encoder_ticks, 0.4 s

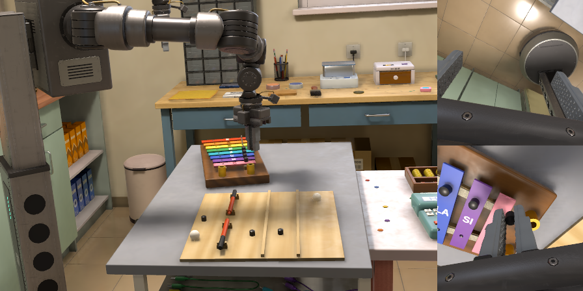R joints 86 40 -106 99 -72 -6 -48, 505 -305 901, 0 -1 -100, 28 -96 1, 12. L joints 130 38 -124 109 -73 26 136, 498 308 1156, 0 0 -100, -34 -94 0, 110. Torso joints 808. Base. Camera -385 -1871 1413, 43 86 -27, 89 -46 -7
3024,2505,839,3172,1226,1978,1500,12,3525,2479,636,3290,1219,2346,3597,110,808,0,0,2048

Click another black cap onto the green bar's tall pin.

3054,2335,811,3084,1239,2026,1585,0,3524,2479,636,3291,1220,2345,3598,110,809,0,0,2048
